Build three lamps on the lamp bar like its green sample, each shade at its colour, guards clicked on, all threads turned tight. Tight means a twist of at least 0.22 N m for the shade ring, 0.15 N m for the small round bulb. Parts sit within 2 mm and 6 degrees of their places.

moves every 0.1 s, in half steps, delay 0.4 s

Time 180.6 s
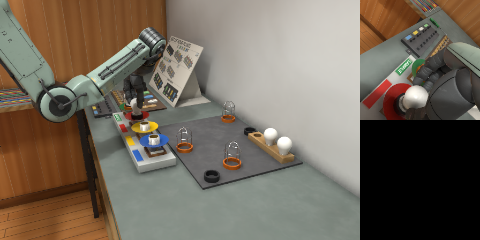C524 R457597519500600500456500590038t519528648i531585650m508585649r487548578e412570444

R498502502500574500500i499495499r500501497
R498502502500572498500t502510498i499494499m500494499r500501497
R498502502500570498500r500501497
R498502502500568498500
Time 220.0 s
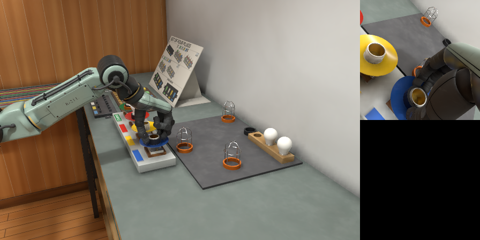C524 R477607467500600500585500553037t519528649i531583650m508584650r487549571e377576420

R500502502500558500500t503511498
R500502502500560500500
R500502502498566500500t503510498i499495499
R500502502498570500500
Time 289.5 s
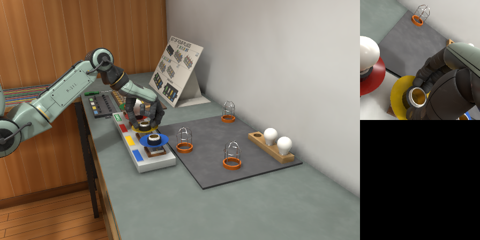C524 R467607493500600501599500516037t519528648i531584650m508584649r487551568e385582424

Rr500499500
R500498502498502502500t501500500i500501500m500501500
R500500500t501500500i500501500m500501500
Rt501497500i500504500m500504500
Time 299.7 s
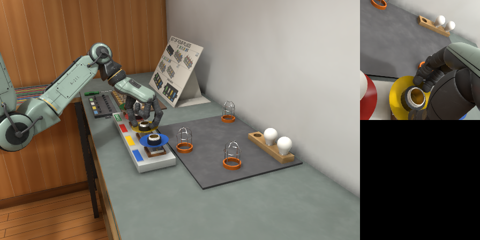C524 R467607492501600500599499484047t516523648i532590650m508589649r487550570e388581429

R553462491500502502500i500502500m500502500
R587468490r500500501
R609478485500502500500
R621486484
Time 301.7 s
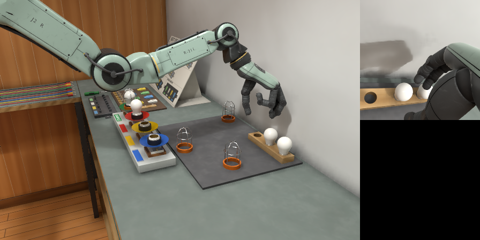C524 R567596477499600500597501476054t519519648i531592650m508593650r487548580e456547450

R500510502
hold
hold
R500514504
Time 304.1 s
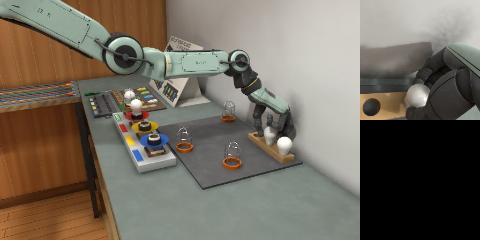C524 R571611478500600500597500476035t520528648i531583650m508583649r487549572e461540451

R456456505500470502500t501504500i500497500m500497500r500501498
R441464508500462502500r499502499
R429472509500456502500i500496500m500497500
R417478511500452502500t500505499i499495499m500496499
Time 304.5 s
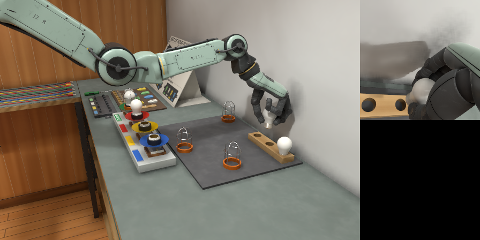C524 R565597479501600500600499494024t520536647i530579649m508578648r487550569e455549448

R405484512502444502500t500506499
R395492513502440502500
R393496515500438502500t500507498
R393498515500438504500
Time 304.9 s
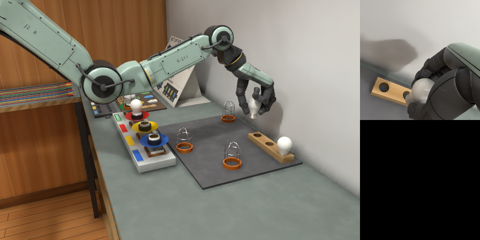C524 R552591481501600500597499523023t520536648i531577650m508577649r486552568e445559443

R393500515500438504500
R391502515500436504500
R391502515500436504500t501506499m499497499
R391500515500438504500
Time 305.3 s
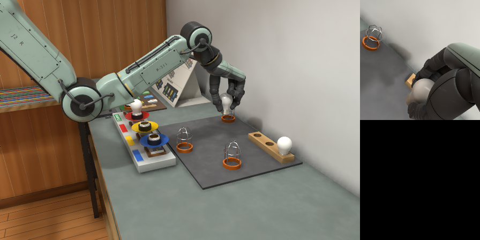C524 R525589484501600500573499568021t519536647i530577649m508576649r486552568e433568438

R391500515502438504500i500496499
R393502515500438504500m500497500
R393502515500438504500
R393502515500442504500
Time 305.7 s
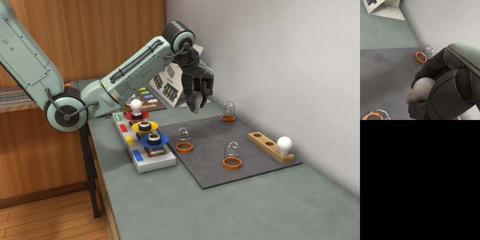C524 R505589487502600500540500592020t519537647i530577649m508576649r486552568e424573435

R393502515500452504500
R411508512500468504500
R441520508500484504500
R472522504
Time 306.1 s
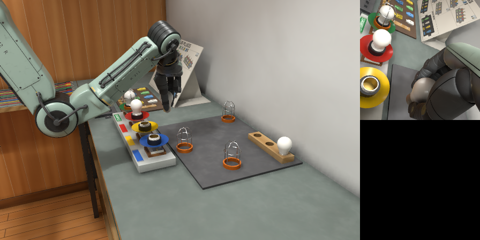C524 R478589491502600500491500600020t519537647i531576649m508576649r486552568e417575435

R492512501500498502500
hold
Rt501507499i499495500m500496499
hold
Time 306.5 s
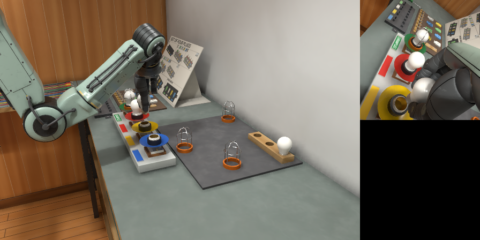C524 R467593493501600500480500598020t519537647i531576649m508576649r486552568e410578434

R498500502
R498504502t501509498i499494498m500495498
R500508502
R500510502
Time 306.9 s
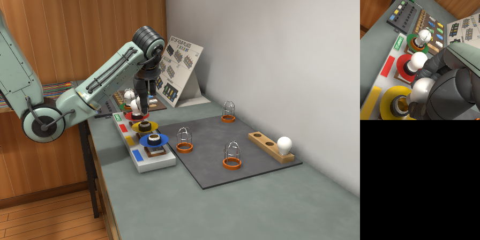C524 R467593493500600500480500598020t519537648i531576650m508575649r486552568e410578434

R498510500
R498510500
R500510500
R502510500
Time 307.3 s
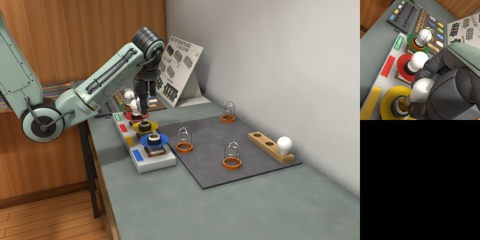C524 R467594493500600500480500598019t519537648i531575650m508575649r486552568e409578434

R502508500
R500508500
R500510500
R500510500
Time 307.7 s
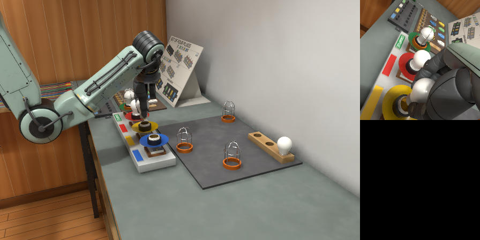C524 R467596493500600500480500598019t519537648i531575650m508575649r486552568e408578433

R500510500
R498510500
R498510500
R500510500
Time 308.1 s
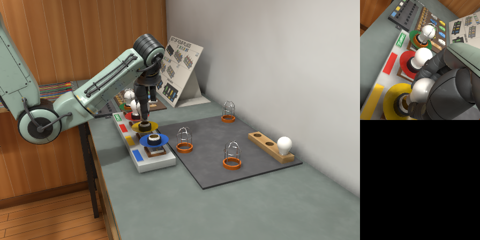C524 R467599493500600500480500598019t519537648i531575650m508575649r486552568e408578433

R500510500
R500510500
R500510500
R500510500
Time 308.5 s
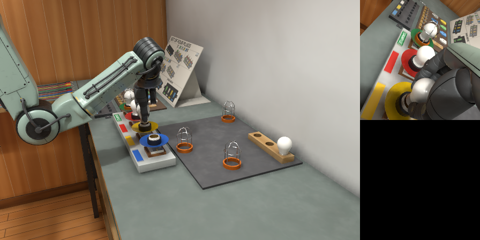C524 R467601493500600500480500598019t519537648i531575650m508575649r486552568e407579433

R500506500
R500498500
hold
hold
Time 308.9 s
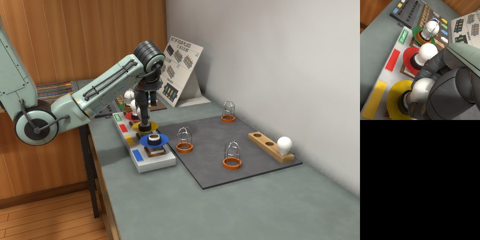C524 R467603493500600500480500598018t519537648i530574649m508574649r486552568e406579432

hold
hold
hold
R500500500500512500500
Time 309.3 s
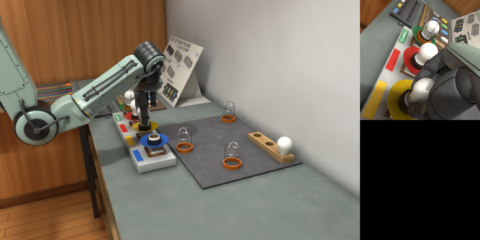C524 R467603493500600500480500598018t519537648i531574649m508574649r486552568e406579432

R500500500500526500500t501510497
R500500500500546500500
R500500500500562500500
R500500500500570500500
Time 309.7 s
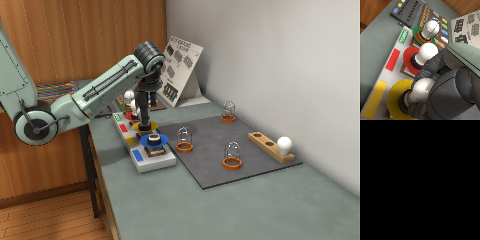C524 R467603493500600500486500599018t519537648i531574649m508574649r486552568e405579432

R500500500500574498500
R500500500500574498500
R498500500500570498500
R498500500500566498500
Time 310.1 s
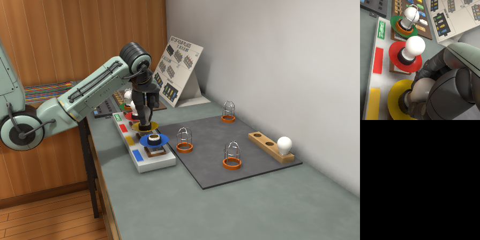C524 R467603493499600500533500594018t519537648i531574649m508574649r486552568e395581428

R500500500500566500500
R500500500500566500500
R500500500500566498500
R500500500498566500500
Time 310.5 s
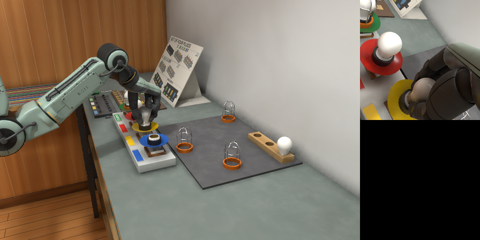C524 R467603493500600500572500570018t519537648i531575649m508574649r486552568e385582423

R500500500498566500500
R500500500498570500500t501507498i500497499m500497499
R498500500500572502500t500502500i500499500m500499500
R500500502500568502500t500499500i500501500m500501500
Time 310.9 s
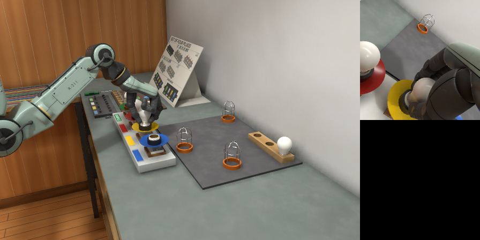C524 R467603493500600501597500526018t519537648i531575649m508574649r486552568e385582424

R500500502498540502500
R500500500498514502500t501500500i500501500m500501500
Rt501500500i500501500m500501500
Rt501497500i500504500m500503500
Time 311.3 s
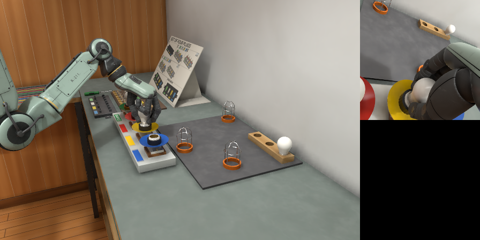C524 R467603493501600501597500474020t518536648i531575650m508575649r486552568e391581432

Rt501492500i500508500m500508500r500498504
R500496500t501487500i500511500m500511500r501497507
R500488500t501488500i500510500m500510500r501497508
R500480500t500495500r500499507
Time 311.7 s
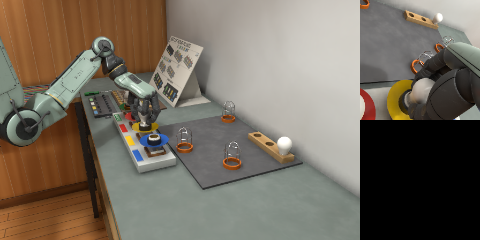C524 R467603493500600501595500468026t519533648i531578650m508578649r486552568e392581434

R500474500r500500505
R500474500500492500500r500500503
R498484500498460500500
R498494500498430500500
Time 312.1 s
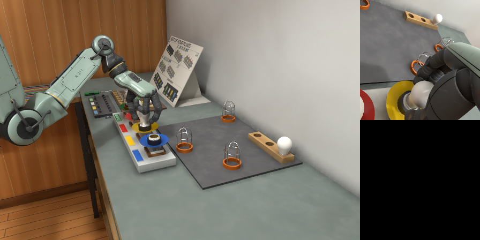C524 R467601493500600501595500468048t520521648i531589650m508589649r487548576e392581435

R498496498500422500500
R498496498502426500500
R500496500502428500500
R500498500502430500500
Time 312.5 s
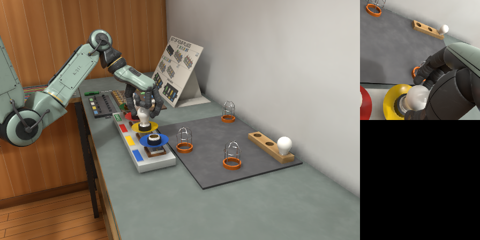C524 R467597493500600499600500496048t520522648i531590650m508589649r487549579e390581431

R500498500502430500500
R498498498502430498500
R500498498502430498500
R502498498502428500500
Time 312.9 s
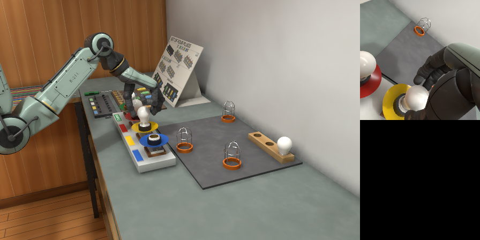C524 R467596493499600499584501555048t520522648i531590650m508589649r487549579e387582425

R502500500500428502500t500501500
R502500500500426502500t500504500i500496500m500496500
R500500498500428502500
R500500498500446502500t500504500i500496500
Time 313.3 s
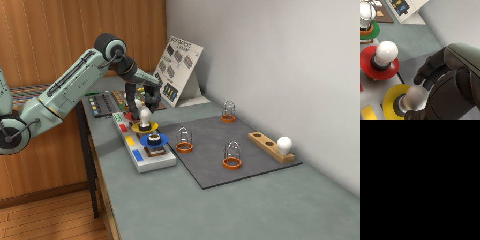C524 R466596493501600500549500587048t520522648i531590650m508589649r487548579e391581427

R500500500500470502500t500503500i500496500m500500501
R500502500500496502500t500503500m500501500
R500502500500518500500t500501500i500501500m500499500
R498502500500546500500t500505499i499499500m500497499r500500499
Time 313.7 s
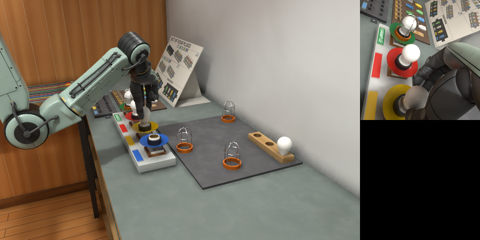C524 R467596493501600500501500600041t520526648i531586650m508586649r487548579e403580431

R498502500500570500500t501509498i499497499m500495498r500500496
R498502500500578500500t501510498i499495499m500495499
R498500502500576500500t501510499i500494499m500494499r500500496
R500500502500572500500r500500497
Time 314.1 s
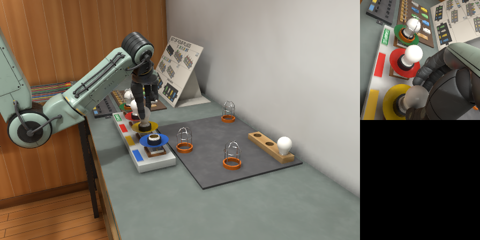C524 R467596493500600500514500599040t519527648i531586650m508586650r487549579e400580430

R500500500500570498500r500500497
R498502500500570498500t502510498r500501497
R500502502500572500500r500501497
R500502502500572500500
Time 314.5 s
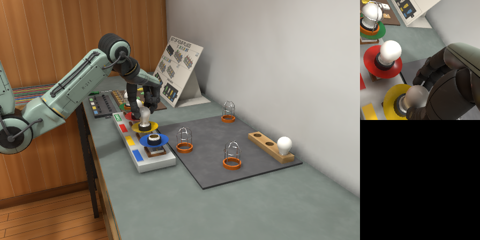C524 R467596493499600500570501571038t519528649i531584650m508585650r487549574e389582426

R500502502498572500500i499495499r500501497
R500502502498572500500t502508499i499496500m500495499
R500502502500574500500t501503500i500498500m500498500r500500499
R500502502500572500500t499500500i501500500m500501500r500499502
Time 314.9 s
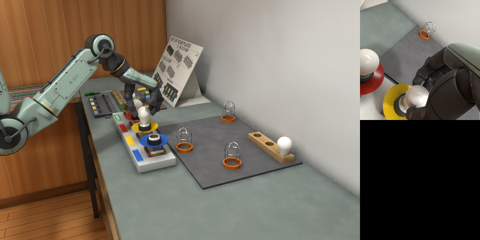C524 R467596493500600501595500531038t519528648i531584650m508585650r487550571e387582426

R500502502498546502500t500499500i500501500
R500502502498512502500m500501500
R500500500t501499500i499501500m500501500
Rt500498500i500503500m500502500
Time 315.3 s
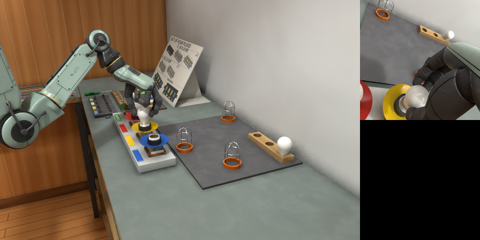C524 R467596493501600501597500477039t519527649i532585650m508586650r487550569e392581434

R500500500500498500500t500497500i500503500m500503500
Rr500500501
R500500500498496500500m500501500r500499505
R498498498500472500500i500501500r500499506
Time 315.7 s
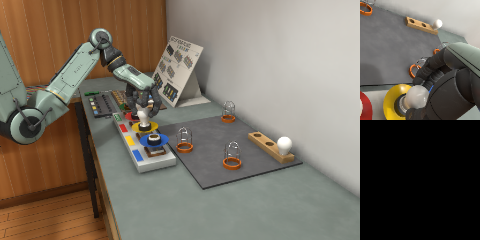C524 R467596493500600501596500472042t519526649i531587650m508588650r487549571e393580436

R498498498500440500500r500499506
R500496498500424500500r500500504
R500498498502424500500r500500503
R500500498502428500500
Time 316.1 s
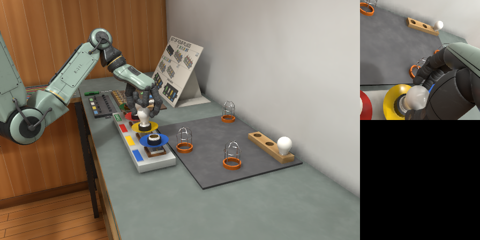C524 R467597493500600500598500481047t519523649i531589650m508590650r487548575e392581434

R500498500502430498500
R500498500502430498500
R500498498502430500500
R502500498502428500500
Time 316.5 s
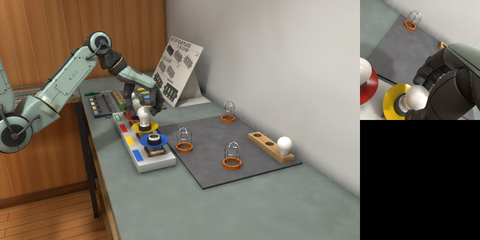C524 R466596493499600499590501543047t519523649i531589650m508590650r487548579e387582426

R502500498502426500500
R502500498500426500500t501501500i500498500m500499500
R502498498500426500500t501504500i500495500m500495500
R502500500500426502500t500505500i500494500m500495500
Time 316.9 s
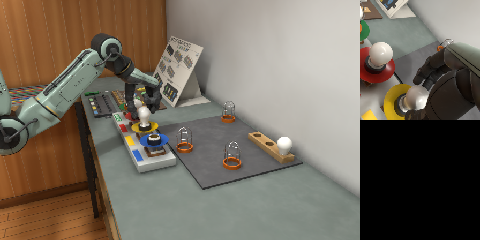C524 R466596493500600500561500579047t519523649i531589650m508590650r487548579e389582426

R502500500500442502500m500495500
R502498498500464502500t500501500i499499500m500499500
R500500500500490502500t500505499i499497499m500498499r500500499
R498502500500514500500t500509498i499495498m500496498r500500496
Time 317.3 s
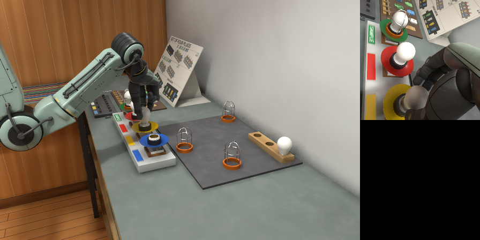C524 R467596493501600500509500600041t520526649i531585650m508586650r487548579e400580430

R498502500500542500500t500511498i499494499m500495498
R498502500500566500500t501511498i499494499m500495499r500500496
R498502500500578500500t502511498r500500497
R498502500500578500500r500500497
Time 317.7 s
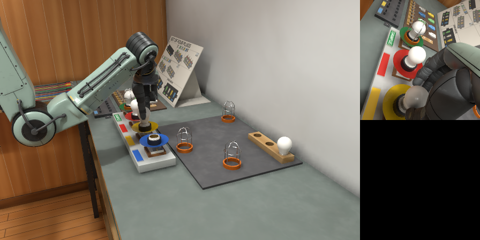C524 R467596493500600500499500600038t519527649i531584650m508585650r487548578e403579431

R500502502500574500500r500501497
R500502502500572500500r500501497
R498502500500572498500
R498502502500570498500r500501497
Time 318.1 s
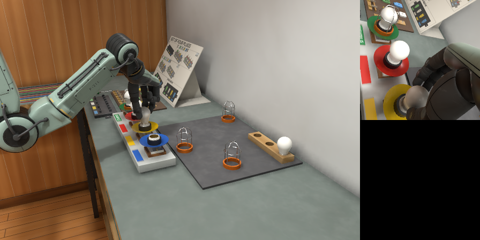C524 R467596493499600500550500587038t518528648i531584650m508585650r487548573e391581427

R498502502498570500500
R500502502498574500500
R500502502500574500500t503511498m499494498r500502498
R500502502500574500500t501505499i500497499m500497499r500501500
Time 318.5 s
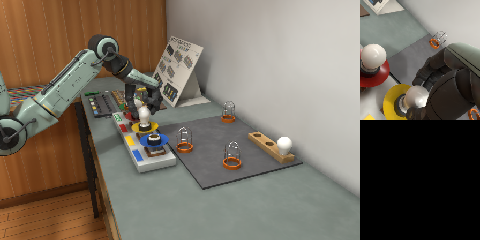C524 R467597493500600501587500549038t519528648i531584650m508585650r487549570e386582425

R500502502498576502500t499500500i500499500m501500500r500499501
R500500502498542502500t500499500i500501500m501501500
R500500502498478500500m500501500
R498498498500434500500t501499500i500501500m500501500
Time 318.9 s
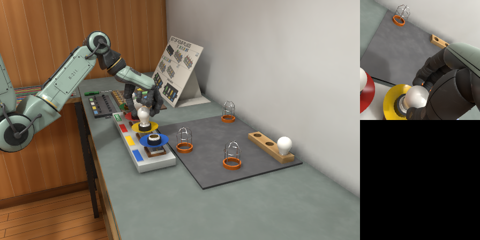C524 R467597493500600501599500488038t519527648i531584650m508585650r487551568e390581430

R498496496500424500500t500499500i500502500m500501500
R498498498500426500500t500497500i500504500m500503500
R500500500502428500500
R500500500502428500500
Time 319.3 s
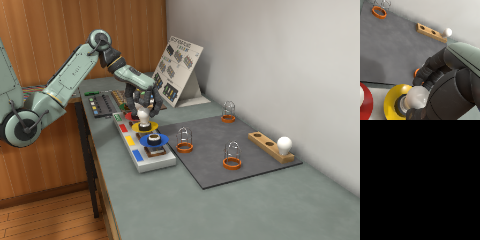C524 R467597493499600500600501508042t519526648i531586650m509587650r487550569e390581430

R502498500502428498500r500500503
R502498498502430498500r500499506
R502500498502428500500r500499507
R502500500500426500500r500499506
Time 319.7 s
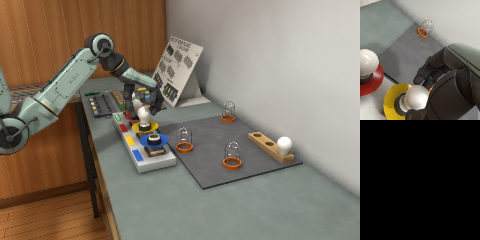C524 R466597493499600499585501553047t519523648i531589650m509590650r487550569e387582425

R502500500500426500500t501502500i500498500m500498500r500500505
R500500498500426502500t501505500i500495500m500495500
R500500498500430502500i500495500
R502498500500450502500t500504500i500495500m500495500
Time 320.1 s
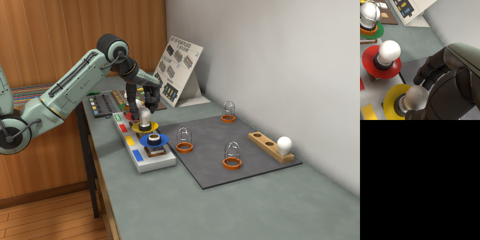C524 R467596493501600500544500590047t519523648i531589650m509590650r487548576e392581427

R502498500500474502500t500499500i500499500m500499500
R500500500500500500500t500504499i500498499m500498499r500500499
R498502500500524500500t500509498i499496499m499496498r500500496
R498502500500552502500t501511498i499495499
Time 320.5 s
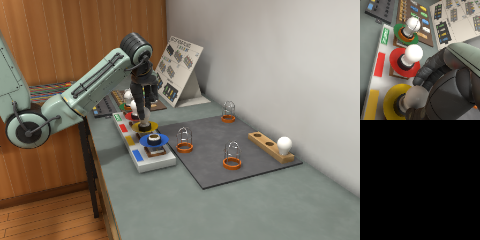C524 R467596493500600500497500600040t520526649i531585650m509586650r487549579e403579431

R500502500500574500500t501511498i499495499m500495498r500500496
R498502500500580500500m500495499r500500497
R498500500500576500500i500495499r500500497
R500502502500574498500r500501497
